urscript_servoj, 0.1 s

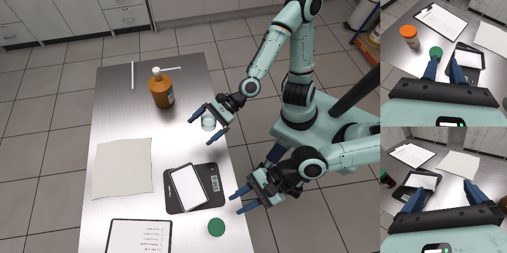R joints -7 -23 -21 137 42 -21 108, 342 -384 157, 83 -32 -45, -27 -95 17, 94. L joints -46 30 -5 89 121 -24 50, 479 -151 173, 70 -37 -61, -47 -88 0, 31. Torso joints 291. Camera 612 -177 814, -35 -33 -88, -60 80 -6
servoj([-0.1167, -0.3944, -0.3595, 2.3969, 0.7253, -0.3619, 1.8787]) # right
rq_move(0) # right
servoj([-0.7962, 0.5157, -0.0879, 1.5551, 2.1102, -0.4266, 0.8686]) # left
rq_move(170) # left
set_torso([0.291])

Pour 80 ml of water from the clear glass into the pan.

servoj([0.0699, -0.5767, -0.4113, 2.4291, 0.6803, 0.0151, 1.7281]) # right
servoj([-0.7757, 0.3345, -0.0859, 1.7065, 2.1333, -0.4477, 0.8203]) # left
